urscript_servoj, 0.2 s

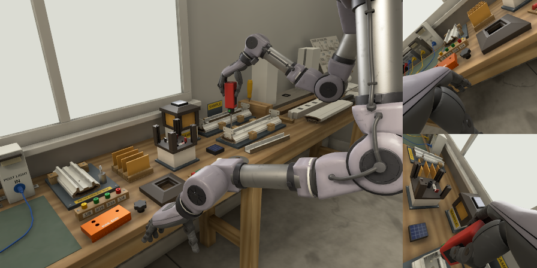R joints 9 3 113 12 -84 -20, 510 -257 972, 5 -7 -100, 93 37 2, 33, tips 31 23 124, 23 73 126, 5 69 126, -12 63 120, -31 63 110. L joints -19 14 95 13 -38 2, 356 355 745, 0 0 -100, -100 0 0, 96, tips 15 12 123, 26 -105 124, 5 -106 125, -16 -106 122, -40 -102 103. Torso joints 548. Base. Camera -19 795 1264, 50 -78 -37, -85 -53 -4
servoj([0.1588, 0.0469, 1.9705, 0.2132, -1.4721, -0.3461]) # right
rq_move(167) # right
set_thumb([0.031, 0.023, 0.124]) # right
set_index([0.023, 0.073, 0.126]) # right
set_middle([0.005, 0.069, 0.126]) # right
set_ring([-0.012, 0.063, 0.120]) # right
set_little([-0.031, 0.063, 0.110]) # right
servoj([-0.3356, 0.2452, 1.6543, 0.2182, -0.6705, 0.0332]) # left
rq_move(0) # left
set_thumb([0.015, 0.012, 0.123]) # left
set_index([0.026, -0.105, 0.124]) # left
set_middle([0.005, -0.106, 0.125]) # left
set_ring([-0.016, -0.106, 0.122]) # left
set_little([-0.040, -0.102, 0.103]) # left
set_torso([0.548])
set_base([0.000, 0.000, 0.0000])

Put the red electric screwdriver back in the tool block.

servoj([0.1608, 0.0468, 1.9715, 0.2127, -1.4760, -0.3443]) # right
rq_move(208) # right
set_thumb([0.027, 0.056, 0.113]) # right
set_index([0.020, 0.048, 0.119]) # right
set_middle([0.004, 0.060, 0.122]) # right
set_ring([-0.012, 0.062, 0.119]) # right
servoj([-0.3348, 0.2447, 1.6535, 0.2181, -0.6703, 0.0328]) # left
set_base([0.000, 0.000, -0.0003])
